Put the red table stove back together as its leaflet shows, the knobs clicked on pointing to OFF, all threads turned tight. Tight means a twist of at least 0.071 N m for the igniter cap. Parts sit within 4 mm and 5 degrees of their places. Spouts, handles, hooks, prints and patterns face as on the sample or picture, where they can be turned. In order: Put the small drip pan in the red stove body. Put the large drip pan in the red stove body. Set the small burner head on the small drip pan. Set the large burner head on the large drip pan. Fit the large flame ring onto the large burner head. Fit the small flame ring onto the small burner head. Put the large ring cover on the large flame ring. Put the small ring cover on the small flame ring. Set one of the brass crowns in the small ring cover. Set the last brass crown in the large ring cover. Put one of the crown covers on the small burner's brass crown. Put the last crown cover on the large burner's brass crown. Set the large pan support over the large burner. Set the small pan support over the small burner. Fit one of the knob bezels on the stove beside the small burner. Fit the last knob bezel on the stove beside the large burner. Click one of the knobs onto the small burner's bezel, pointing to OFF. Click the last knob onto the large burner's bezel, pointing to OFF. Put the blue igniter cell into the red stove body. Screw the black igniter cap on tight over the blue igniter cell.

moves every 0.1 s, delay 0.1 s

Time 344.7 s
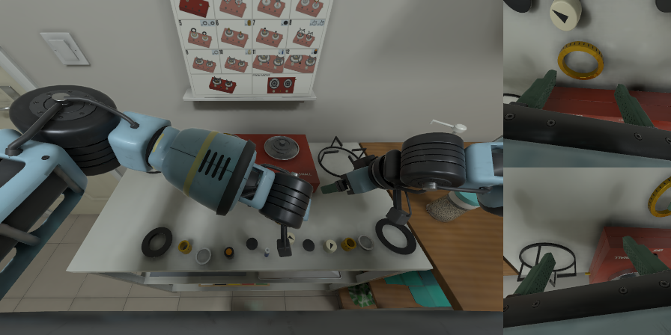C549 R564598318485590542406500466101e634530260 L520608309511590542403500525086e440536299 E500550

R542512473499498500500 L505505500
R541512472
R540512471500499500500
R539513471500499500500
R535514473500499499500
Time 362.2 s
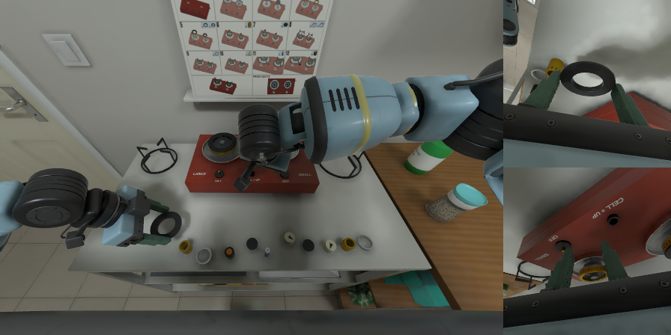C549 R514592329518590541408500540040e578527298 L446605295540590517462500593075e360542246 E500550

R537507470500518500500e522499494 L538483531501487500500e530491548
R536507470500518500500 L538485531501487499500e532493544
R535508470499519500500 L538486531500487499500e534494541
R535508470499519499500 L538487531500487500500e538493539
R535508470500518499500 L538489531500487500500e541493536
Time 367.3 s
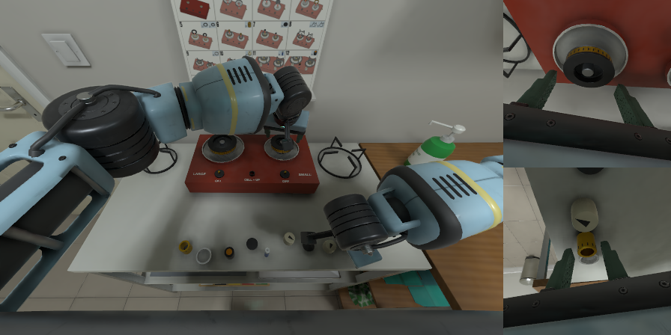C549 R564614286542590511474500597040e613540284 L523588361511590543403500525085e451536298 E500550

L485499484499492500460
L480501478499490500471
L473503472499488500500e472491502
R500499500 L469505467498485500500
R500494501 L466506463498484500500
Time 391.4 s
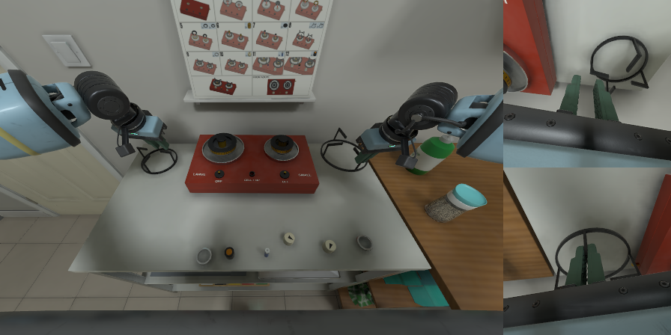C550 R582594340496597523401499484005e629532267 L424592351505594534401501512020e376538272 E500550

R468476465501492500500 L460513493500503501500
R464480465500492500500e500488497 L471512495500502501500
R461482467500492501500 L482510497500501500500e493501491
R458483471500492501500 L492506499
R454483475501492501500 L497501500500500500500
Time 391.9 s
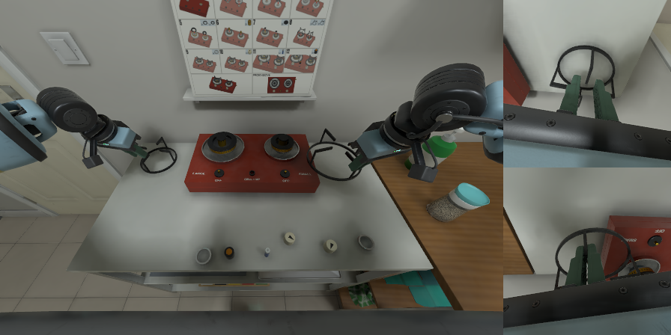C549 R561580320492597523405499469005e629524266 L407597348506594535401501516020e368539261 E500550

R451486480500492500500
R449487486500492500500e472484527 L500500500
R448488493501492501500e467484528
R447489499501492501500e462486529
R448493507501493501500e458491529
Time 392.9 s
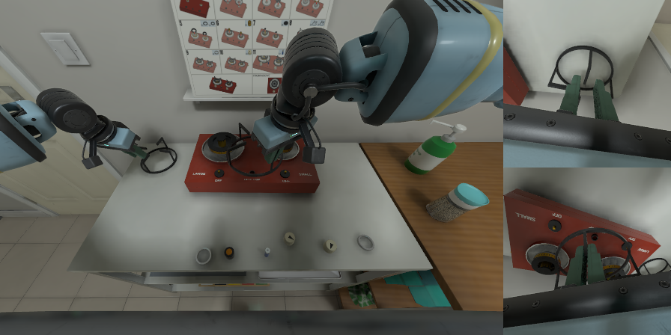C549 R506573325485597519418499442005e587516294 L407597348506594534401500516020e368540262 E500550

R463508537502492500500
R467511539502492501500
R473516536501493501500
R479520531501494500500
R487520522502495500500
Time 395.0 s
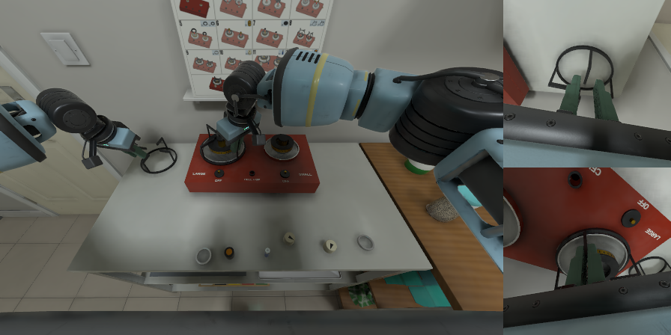C549 R487590348482597517430500429005e563531300 L407598348506594534401500516020e368540261 E500550

R500502500e500497500
hold
hold
hold
R500501500500500500510 L500505500
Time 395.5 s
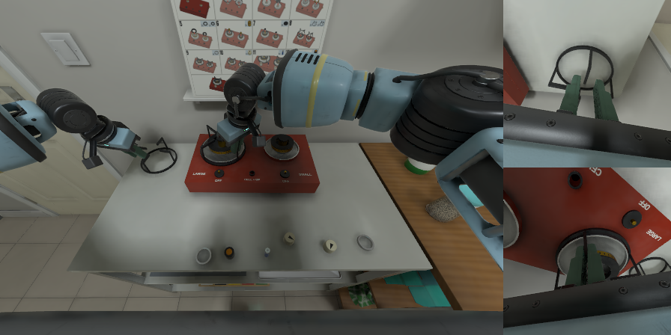C549 R487591348482597517430499429005e563530300 L407598348506594534401500516020e368540262 E500550

L500511499
L500515499
R500499500 L500515500
R500492500 L500513500
R500484500 L500511500
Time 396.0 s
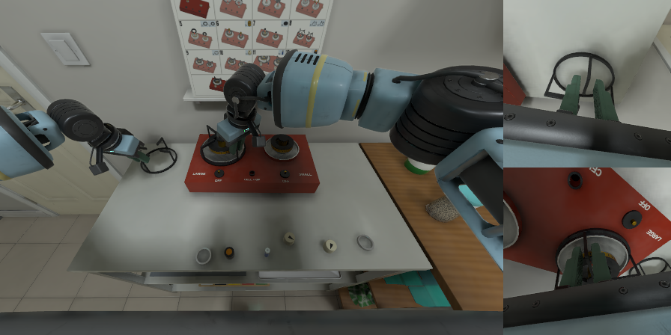C549 R487590348482597517430499429015e563530300 L407605347506594534401500516020e368542262 E500550

R500481500 L500508500
R500482500 L500505500
R500489500 L500503500
hold
hold
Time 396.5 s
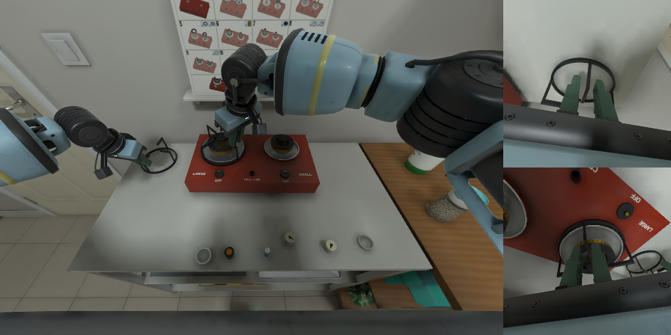C549 R487583347482597517430499429015e563527300 L407607348506594534401500516020e368543262 E500550

hold
R505501496499501500538 L500500500500501500480
R512503492499501499500
R521506487499501499500 L500500500500500500500
R527508482499501499500
R535509477498501498500
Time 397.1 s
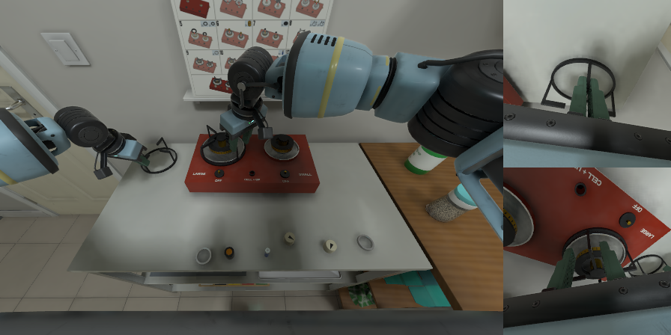C549 R492584344483597516429499430045e569526299 L407607348506594534401500516004e368543262 E500550

R540511474497502497500 L500498500
R544513471497502497500 L500493500
R545513469497502498500e543499486 L500485500e500498500
R545512470497502498500e542499484 L501476501e499490499
R545513470497501498500e540502482 L501469498e499491500
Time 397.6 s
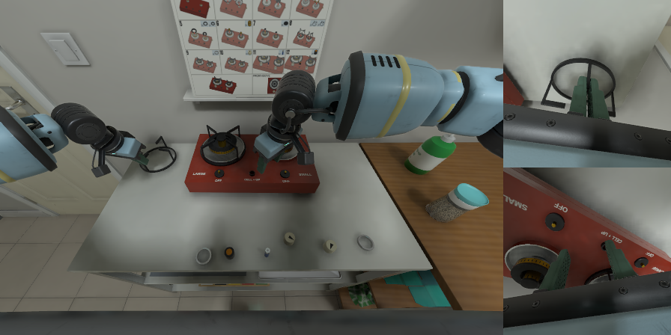C550 R514590330487598513427500432053e591526295 L407605348506594533401501516004e368543262 E500550

R545514469496501497500e539504480 L507464490501501500500e495487493
R545513469496502497500e539505478 L514462481501504500500
R545513470497502497500e537505475 L523465473501506500500e497489494
R545514470497502497500e537505473 L529472467501506499500e494493490
R545514470497502498500 L534478465500506499500e496493493
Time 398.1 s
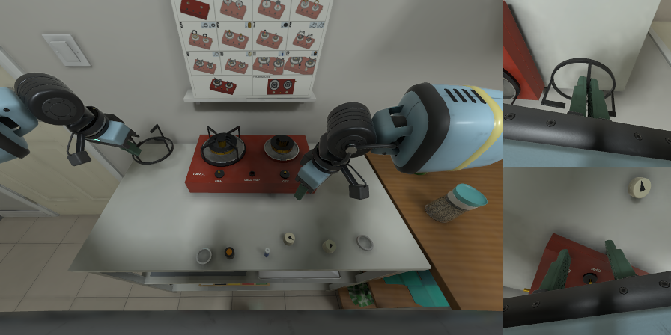C549 R539598313492599508425499434053e613529283 L413587340507594534402500521004e366537259 E500550

R545513470497502498500 L537479467500507500500e500491500
R545515470497502497500 L541482470500507500500
R544516470497502497500 L544484472500507500500
R541515472497502498500 L547486476501507499500
R537514475497501498500 L548488480501507499500
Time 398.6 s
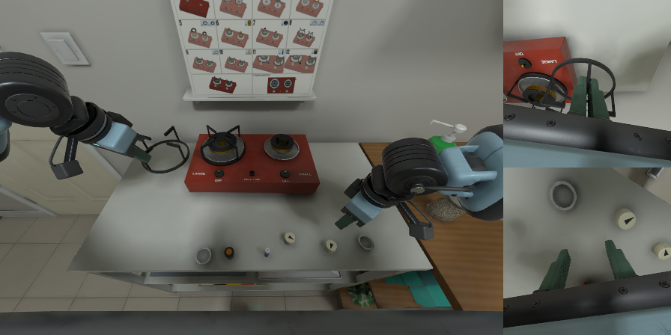C549 R564605297497600503422500437053e633533263 L435576323511594532406500533004e367532260 E500550

R527513482498501498500 L549489486500507499500e523487527
R517511489498501498500 L551490491500507500500e530487532
R508506495 L552493498500507500500e534489533
L553496503500507499500e539493533
L552497509501507499500e541493530
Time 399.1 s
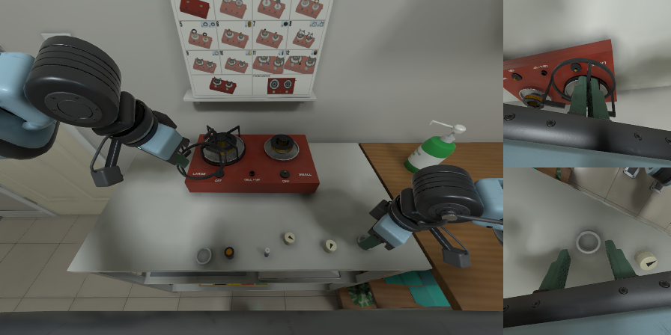C549 R577612288499600500421499439053e640537250 L465570317516594530412500547004e386525279 E500550

L550499515501507499500
L548500520501506500500
L547503524501506500500
L544505528501507499500
L542508532501507499500e541506515
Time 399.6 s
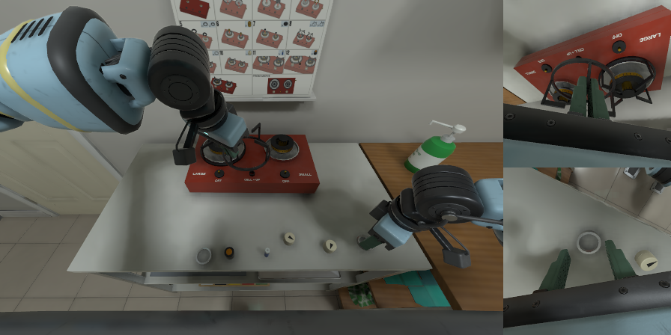C549 R576612288500600500421499439053e640537250 L490571326519594528417500556004e405525291 E500550

L538511535501507499500e540507512
L534515536501507500500e540512510
L528519534501506500500e535513507
L523521529502505499500
L513521520501504499500
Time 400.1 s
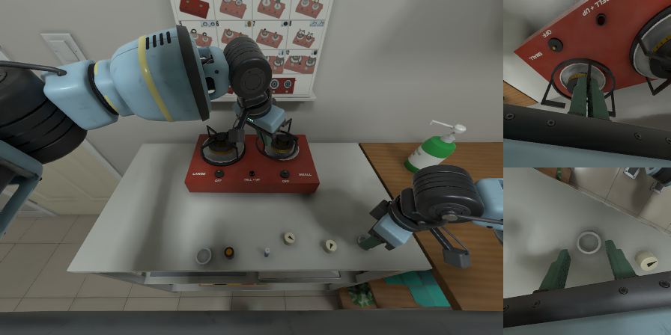C549 R576612288500600500421499439053e640537250 L510578344523594525425500566004e428530298 E500550

L505517511501503500500
L501510505
hold
hold
hold
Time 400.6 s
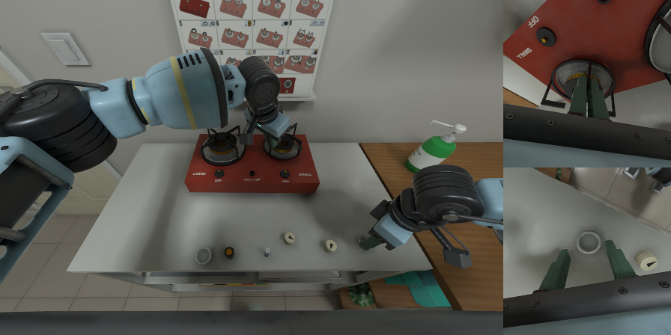C549 R576612288499600500421499439053e640537250 L514586350524594525428500570004e434535299 E500550

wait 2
L499501501500500499500
L499503502
L500504502
L501503501
L501503500
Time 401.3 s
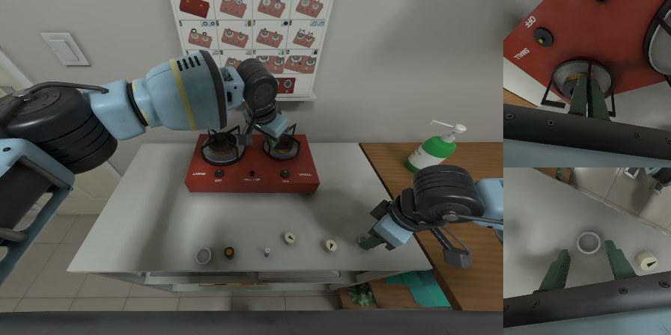C549 R576612288499600500421499439053e640537250 L513587350524594525428500570004e433536299 E500550

L500504499
L500505500
L500504500
L500504500
L500504500
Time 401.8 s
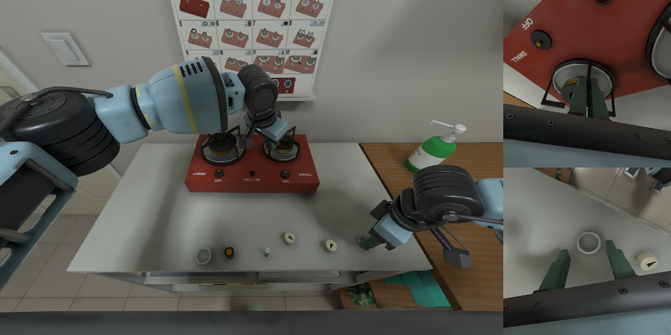C549 R576612288499600500421499439053e640537250 L514590350524594525428500570004e434537299 E500550

hold
hold
L500499500
hold
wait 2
R499504499 L500500500500500500510
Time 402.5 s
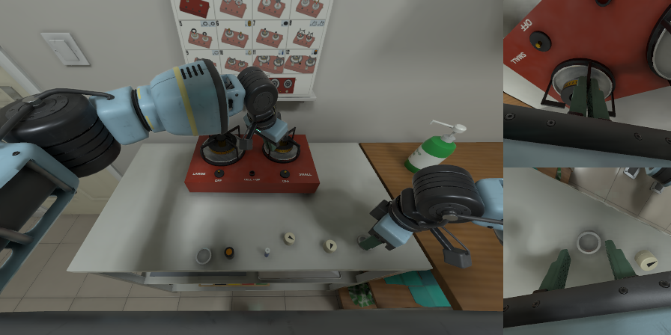C549 R576612288499600500421499439053e640537250 L514590350524594525428500570004e434538299 E500550

R499508498
R499509498
R499509499 L500499500
R499509500 L500493500
R500508500 L499486500
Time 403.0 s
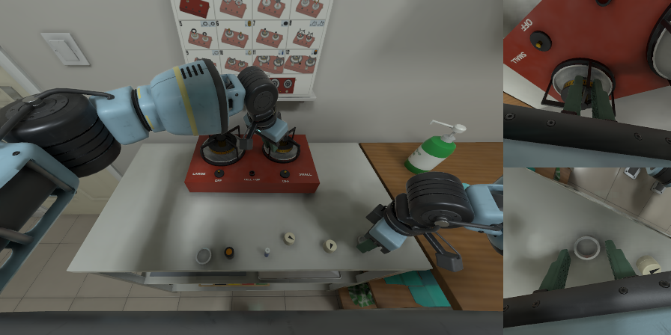C549 R576617287500600500421499439053e639539251 L514589350524594525428500570014e434537299 E500550

R500505500501500500500 L499482500
R500503500 L500483500
L500489500
hold
hold
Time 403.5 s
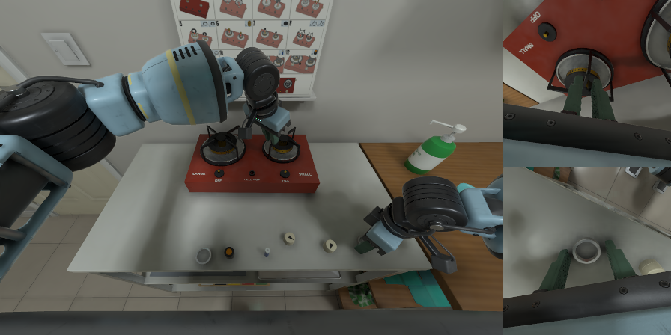C549 R576618287500600500421500439053e639540251 L513582350524594525428500570014e433534299 E500550

hold
R500500500500500500479 L497502495500500500538
L493504489499499501500
L488507483498497502500
L485509477497496502500e481499498
L481511471497495502500e477496497
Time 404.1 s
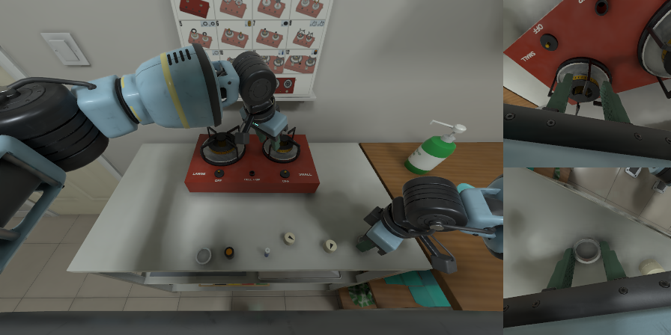C549 R576618287500600500421500439037e639540251 L510584344522595523426500568052e427534298 E500550

R500499500 L477512466496495503500e474500496
R500494500 L474514461495494504500e473501495
R498488502 L473515459495494504500
R492483507 L472515459495494504500
R486480513 L472516459495494504500
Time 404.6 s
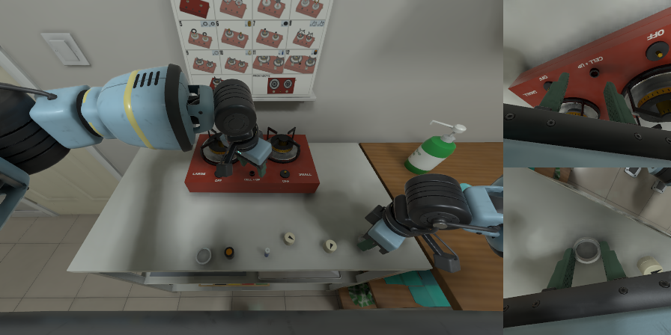C549 R576616288499600500421500439037e639539251 L498591326515597519420500560052e416534296 E500550

R479480519 L473516459495494503500
R472479525e479486536 L473515459494493503500e477503492
R467480529e474485539 L473516459494493503500e480503492
R465482530e472487539 L473516459495494503500e479506491
R464484531e468489536 L473517459494494503500e481508491
